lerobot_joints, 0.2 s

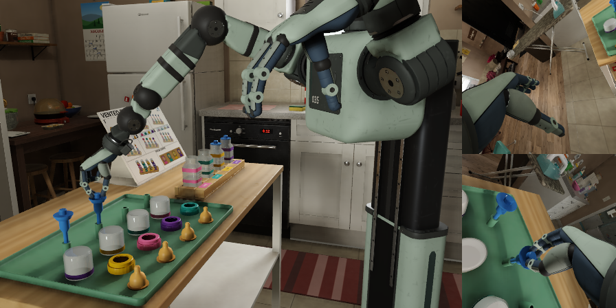R joints 115 -11 -10 81 -2 1 20, 640 -197 126, 0 0 -100, 99 -17 0, 11, tips 12 24 104, 20 48 105, 5 47 105, -8 34 55. L joints 153 -8 -77 119 -69 -18 -22, 387 409 394, 0 0 -100, -100 0 0, 81, tips 13 10 103, 18 -89 104, 3 -90 105, -11 -90 102. Torso joints 792. Base. Camera 571 820 442, -26 -94 -23, -96 27 -1
{"right_j1.pos": 115.5, "right_j2.pos": -11.1, "right_j3.pos": -10.1, "right_j4.pos": 81.1, "right_j5.pos": -1.9, "right_j6.pos": 0.8, "right_j7.pos": 20.5, "right_grip.pos": 14, "right_thumb_x.pos": 12.4, "right_thumb_y.pos": 24.1, "right_thumb_z.pos": 104.3, "right_index_x.pos": 20.1, "right_index_y.pos": 48.3, "right_index_z.pos": 105.4, "right_middle_x.pos": 5.4, "right_middle_y.pos": 47.3, "right_middle_z.pos": 105.2, "right_ring_x.pos": -8.3, "right_ring_y.pos": 33.9, "right_ring_z.pos": 55.2, "left_j1.pos": 153.0, "left_j2.pos": -7.7, "left_j3.pos": -76.8, "left_j4.pos": 119.1, "left_j5.pos": -69.1, "left_j6.pos": -17.9, "left_j7.pos": -21.7, "left_grip.pos": 100, "left_thumb_x.pos": 12.6, "left_thumb_y.pos": 10.3, "left_thumb_z.pos": 103.3, "left_index_x.pos": 17.7, "left_index_y.pos": -89.0, "left_index_z.pos": 104.3, "left_middle_x.pos": 3.4, "left_middle_y.pos": -89.5, "left_middle_z.pos": 105.3, "left_ring_x.pos": -10.5, "left_ring_y.pos": -90.1, "left_ring_z.pos": 102.1, "t1.pos": 791.7, "forward.pos": 0.0, "left.pos": 0.0, "turn_left.pos": 0.0}

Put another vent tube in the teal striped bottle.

{"right_j1.pos": 118.6, "right_j2.pos": -11.3, "right_j3.pos": -9.9, "right_j4.pos": 82.9, "right_j5.pos": -2.4, "right_j6.pos": -0.4, "right_j7.pos": 20.3, "right_grip.pos": 0, "right_thumb_x.pos": 13.6, "right_thumb_y.pos": 35.8, "right_thumb_z.pos": 101.8, "right_index_x.pos": 19.2, "right_index_y.pos": 42.8, "right_index_z.pos": 103.8, "right_middle_x.pos": 5.4, "right_middle_y.pos": 43.8, "right_middle_z.pos": 104.0, "right_ring_x.pos": -8.3, "right_ring_y.pos": 33.9, "right_ring_z.pos": 53.2, "left_j1.pos": 153.1, "left_j2.pos": -7.6, "left_j3.pos": -76.9, "left_j4.pos": 119.2, "left_j5.pos": -69.1, "left_j6.pos": -17.9, "left_j7.pos": -21.9, "left_grip.pos": 100, "left_thumb_x.pos": 12.6, "left_thumb_y.pos": 10.3, "left_thumb_z.pos": 103.3, "left_index_x.pos": 17.7, "left_index_y.pos": -89.0, "left_index_z.pos": 104.3, "left_middle_x.pos": 3.4, "left_middle_y.pos": -89.5, "left_middle_z.pos": 105.3, "left_ring_x.pos": -10.5, "left_ring_y.pos": -90.1, "left_ring_z.pos": 102.1, "t1.pos": 791.8, "forward.pos": 0.0, "left.pos": 0.0, "turn_left.pos": 0.0}
